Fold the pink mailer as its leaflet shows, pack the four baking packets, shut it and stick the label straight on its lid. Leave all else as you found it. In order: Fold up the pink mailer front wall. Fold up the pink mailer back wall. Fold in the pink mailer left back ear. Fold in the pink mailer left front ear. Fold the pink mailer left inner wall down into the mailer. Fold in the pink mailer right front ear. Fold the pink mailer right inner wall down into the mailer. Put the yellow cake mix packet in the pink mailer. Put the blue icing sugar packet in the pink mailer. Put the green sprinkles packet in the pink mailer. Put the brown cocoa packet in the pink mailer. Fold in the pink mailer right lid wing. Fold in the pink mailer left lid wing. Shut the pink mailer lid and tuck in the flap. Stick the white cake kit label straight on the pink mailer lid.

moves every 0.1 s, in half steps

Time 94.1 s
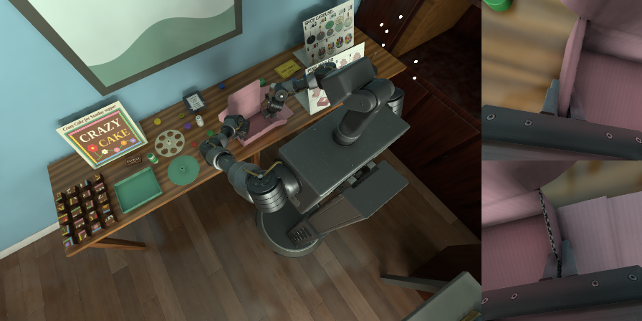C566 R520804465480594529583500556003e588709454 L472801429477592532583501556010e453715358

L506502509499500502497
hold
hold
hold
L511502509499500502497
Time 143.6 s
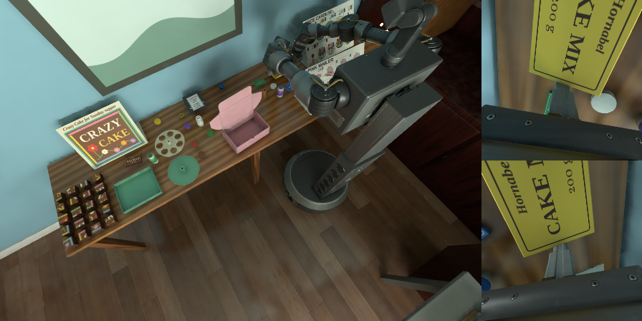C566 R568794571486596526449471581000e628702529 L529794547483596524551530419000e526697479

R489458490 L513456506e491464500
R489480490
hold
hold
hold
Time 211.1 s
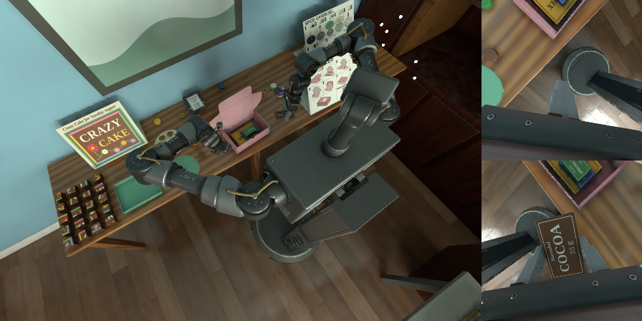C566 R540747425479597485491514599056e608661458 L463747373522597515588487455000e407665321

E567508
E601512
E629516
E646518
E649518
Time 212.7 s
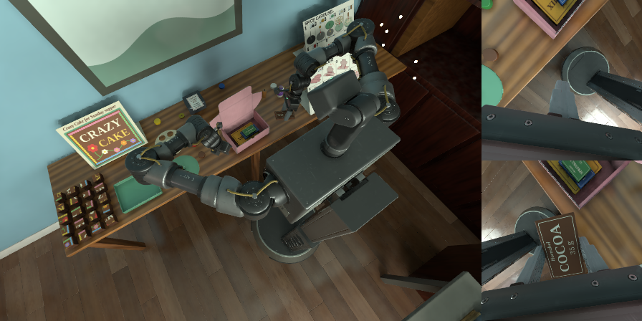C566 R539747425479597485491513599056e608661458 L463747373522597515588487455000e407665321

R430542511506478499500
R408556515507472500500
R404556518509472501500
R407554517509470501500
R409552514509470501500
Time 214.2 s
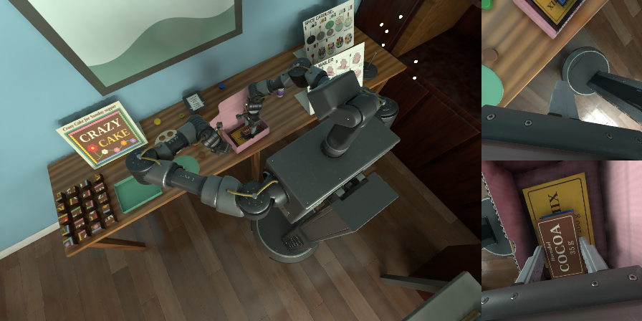C566 R492792433486599490443501582056e554689440 L463747373522597515588487455000e407665321

R500516500
hold
hold
hold
hold
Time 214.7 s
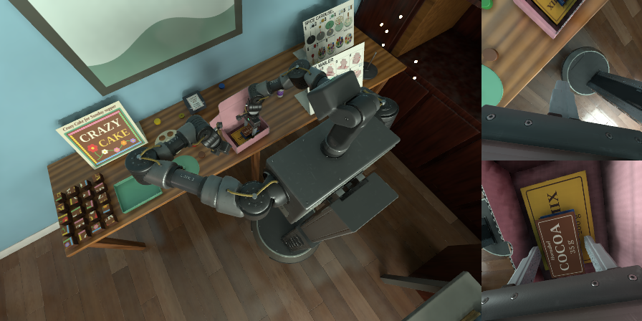C566 R493793433487599490443501582072e553690439 L463747373522597515588487455000e407665321

hold
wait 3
R501498498
hold
hold
hold
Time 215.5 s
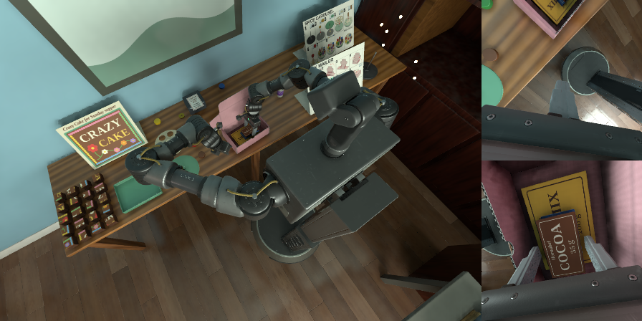C566 R493793433487599490443501582072e553690439 L463747373522597515588487455000e407665321

R500456500e506464513 L485492533511510495514
R504414501499500502500e517434528 L469484568521518487526
R513388502497500505500 L457478589527522485500
R533398498493500510500 L458478588528524483539
R554408498488500518500 L460476589530524484500
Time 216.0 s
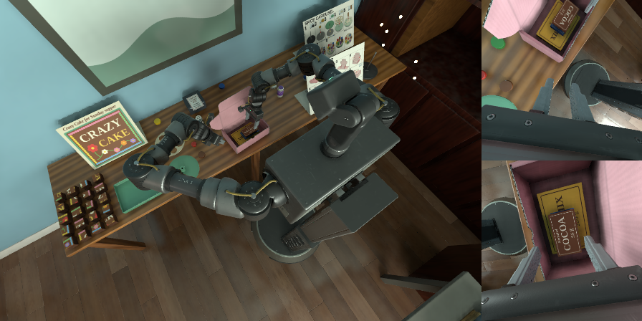C566 R496772432482598487443500582072e561677447 L455743389535590527578488439035e406666317

R575418500483500522500 L459476590530524484524
R585424499481500525500 L460476591529524486500
R586426497479498527500e657476535 L461478587529524486513e509506523
R584426501478498529500 L461478587529522486500e512506537
R580426510477500530497 L463482584529522486500e518506546
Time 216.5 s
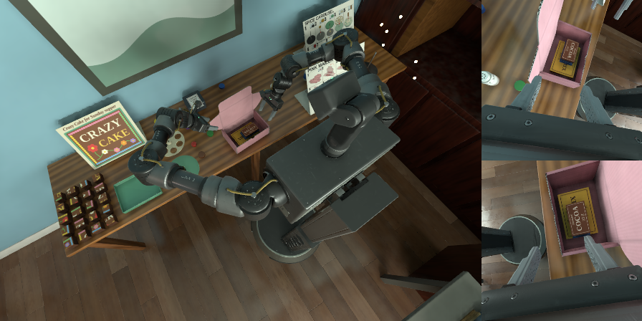C566 R516754433461588472443500582072e597670458 L445737411552576538563495423065e407669321

R569432530478500529497 L484498578523518487500e524518554
R559440552479500527500 L503520572516512491500
R540458577486500522493 L529548561508506496500
R519470597490500515487 L541558554503502499495
R500486608493500510500 L549568545
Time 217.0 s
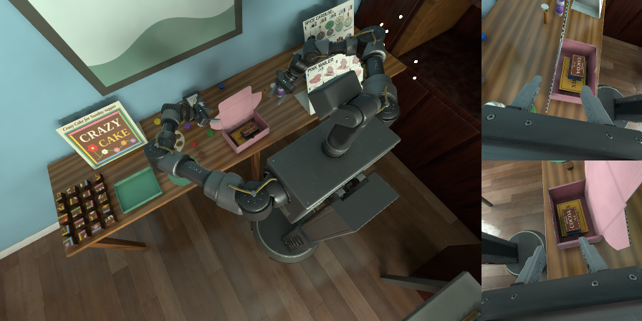C566 R527742450446575462443501582056e621669457 L449745427560569540556500417062e414675336

R488496612494500508494 L548568544500498500487
R483502611496500507500 L545566540
R481506610496500507494e425496512 L542556538500498500474
R475514606497500505500 L527534525
R467526593497500505500 L509512511502500501462
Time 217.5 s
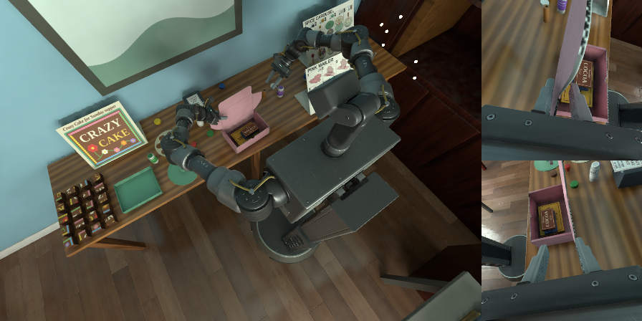C566 R522744477442570458442501582044e606669458 L458758436560569541557500418019e423685347

R455546564 L499502502
R443562534 L496500499
R438574514
R441572509
R462548503
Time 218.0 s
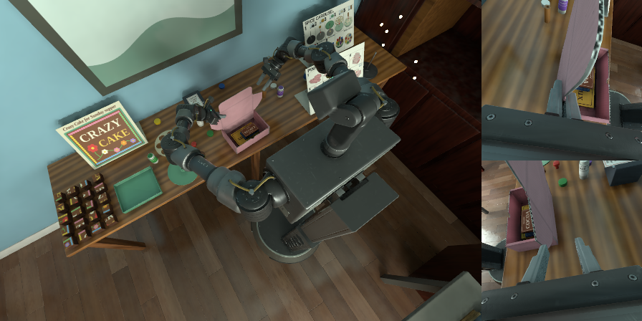C566 R509758484442569458442501581044e578681453 L458758436559569541557500418002e424685347

R483522501
hold
hold
hold
hold
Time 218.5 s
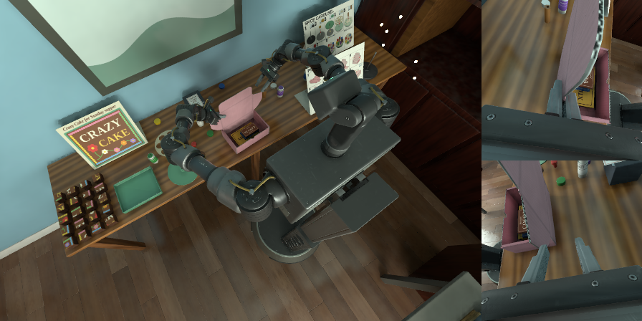C566 R508759484442569458442501582044e575684451 L458758436559569541557501418002e423685347

hold
R497502501
hold
hold
hold
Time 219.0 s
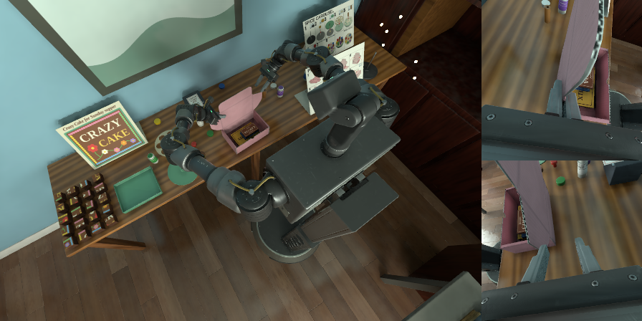C566 R507760484442570458442501582044e574685451 L458758436559569541557500418002e423685347

R497506472500502500518
R492512444500502500525
R490508426500500500500
R486500428500498500522
R469494431
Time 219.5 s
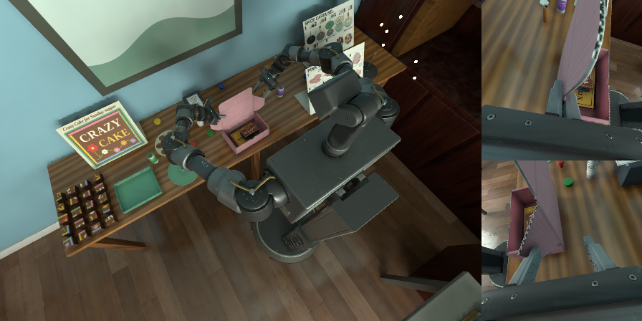C566 R506761470442570459443501582070e586684454 L458758435560569540556500417002e424685347

R452492439
R439490447
R441490456499502502472
R464492464
R491498474499502502460e508498506
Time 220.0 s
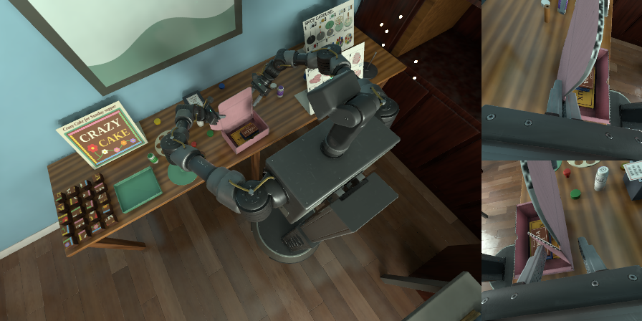C566 R494760459442570458443501582046e585685454 L457758435559569541557500418002e423685347

R503500492500500500468e508494503
R498500506500500500461
R491500513
R489500509 L499500502500498500514
R493500507 L499500502500498500507
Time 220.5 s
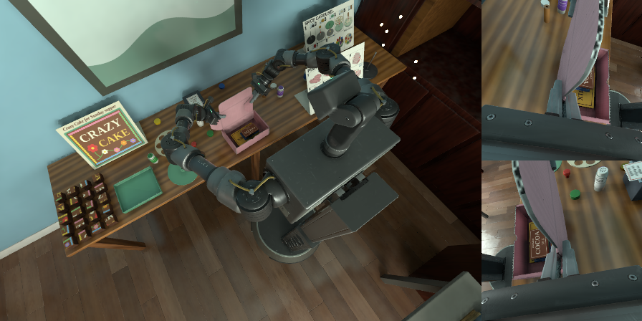C566 R494760460442570458442501582005e584684454 L458758436560569541557500418002e424685347

L500500500
hold
L500498500500500500504
hold
hold
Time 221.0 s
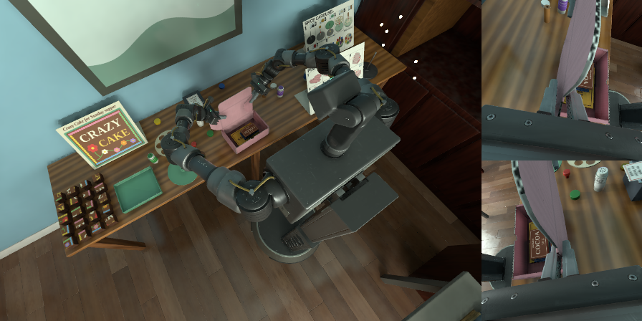C566 R494760460442570458442501581005e582684454 L458757436560569541557500418019e424685347

hold
L495496497500500500503
L477478484
L456456473500500500507
L433444467
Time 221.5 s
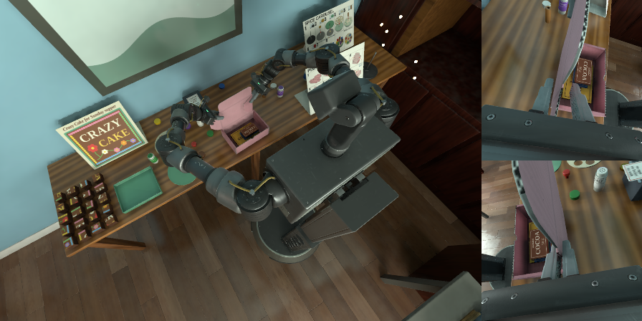C566 R494760460442569458442501582005e582684454 L452752432559569541557500418029e421682344

L424448473500500500515
L418480500
L423520525500500500503
L447562522
L474582502500500500521
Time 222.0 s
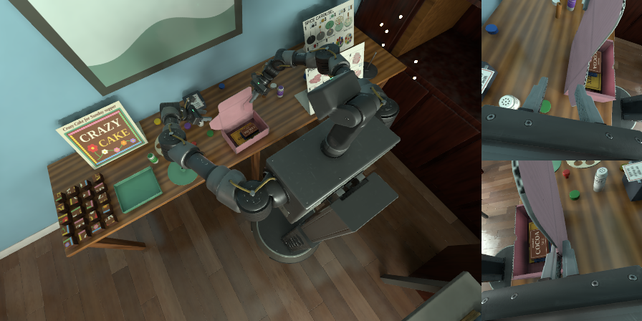C566 R493760460442569458442501582005e583684454 L435754433560569541557500418052e423679348

L510568478
L538534465500500500510
L558508471
L568500485e476502467
L571498509
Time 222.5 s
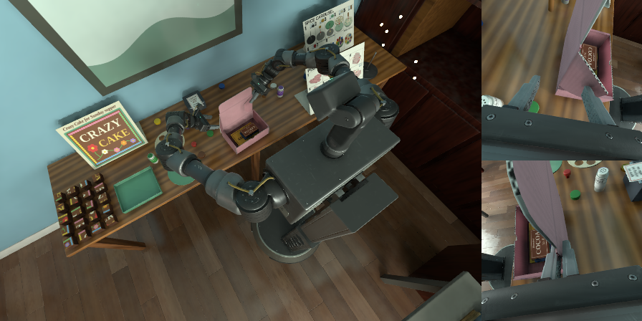C566 R494760460442570458442501581005e583684454 L446761428559569541557500418069e420686341

L567494526
L563490535500500500500
L560490533500500500473
L544494517
L527496499501500498460
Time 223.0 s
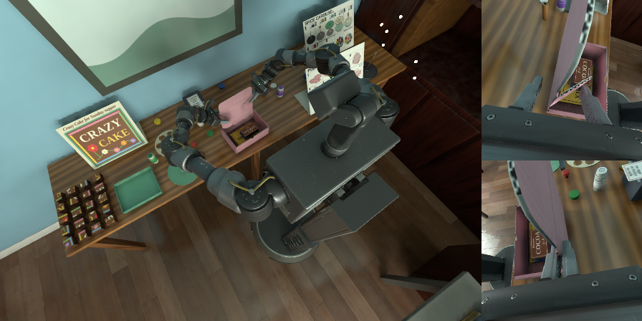C566 R494760461442570458442501582005e583684454 L459759434559570540556500417054e423686346

L505498496500500500460
L495500504500500500460
L492500512500500500467
L495500511
L498500506
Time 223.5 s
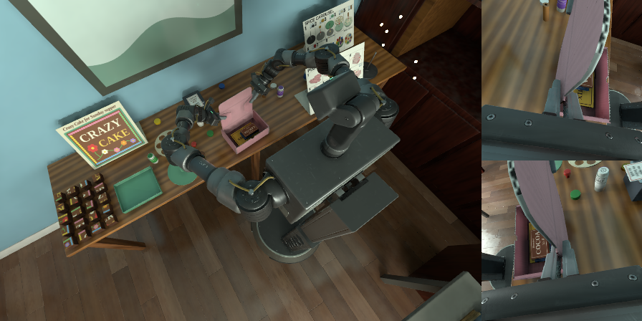C566 R494760460442570458442501581005e582684454 L458759435560569540556500417007e424686347

hold
hold
hold
R502498497500502500515
R504496493500502500533
R507496490
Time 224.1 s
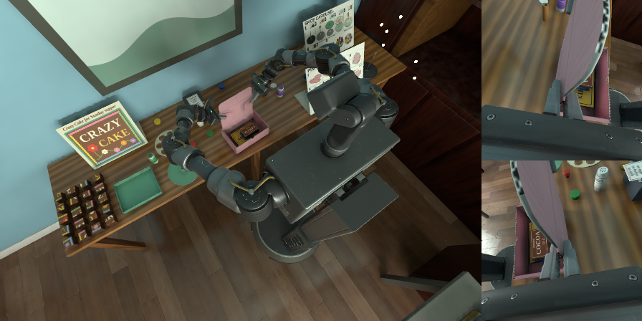C566 R494760460442570458442501582015e583684454 L458759435560569540556500417006e424686347

R510490492502502501527
R529468507
R548442529
R557422548
R551422556499500497507
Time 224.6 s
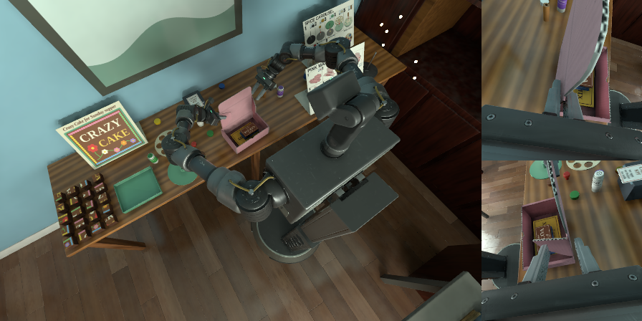C566 R502750464441570459443500582042e593678457 L458759435560569540556500417006e424686347

R519434573504498491500
R482450582508498484500
R442462558514498476500
R421470521517500468504
R410476483519498465500
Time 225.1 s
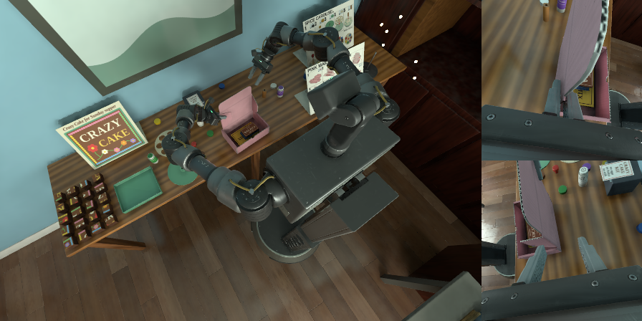C566 R497738478452580464443503582053e571664452 L458759435560569540556499417006e424686347

R409480463520498463500
R410484452518498466500e358478414
R411484445516500470500e370492406
R422490440511500481500e409500424
R430494436504500493503e439506444
